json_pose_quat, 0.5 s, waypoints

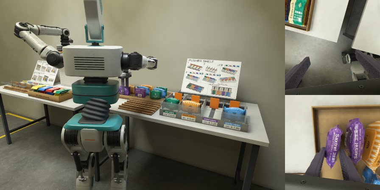R 531 -112 64, 0 0 -100, 84 -54 0, 40. L 396 332 292, 0 0 -100, 0 -100 0, 128. Base. Camera -1085 -339 531, 95 4 -30, 5 -100 2
{"right": {"position": [0.531, -0.112, 0.064], "rotation": [0.001, -0.878, -0.478, -0.001], "gripper": 0.040}, "left": {"position": [0.396, 0.332, 0.292], "rotation": [0.000, 1.000, 0.001, 0.000], "gripper": 0.128}, "base": [0.000, 0.000, 0.000]}

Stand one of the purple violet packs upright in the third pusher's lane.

{"right": {"position": [0.531, -0.112, 0.105], "gripper": 0.037}}
